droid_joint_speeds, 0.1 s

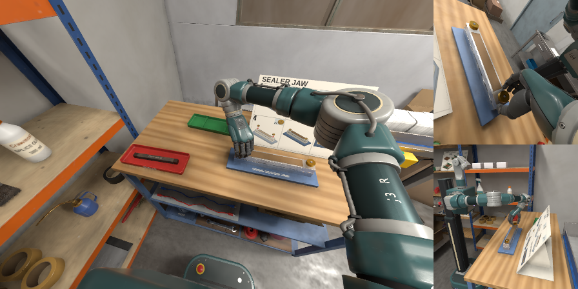R joints 97 6 -106 68 115 -114 -158, 508 -2 86, 1 0 -100, -78 -62 0, 39, tips 15 20 124, 21 74 125, 4 74 125, -13 74 122, -27 76 109. Torso joints 601. Base. Camera 131 15 520, 65 14 -75, 21 -98 0

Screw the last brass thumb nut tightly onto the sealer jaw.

[-0.01, 0.00, 0.01, -0.01, 0.02, 0.00, 0.03, 0.79, 0.000, 0.000, 0.000, 0.000, 0.010, -0.005, 0.000, 0.016, -0.005, 0.000, 0.000, 0.000, 0.000, 0.000, 0.000, -0.001, 0.000, 0.000, 0.00]
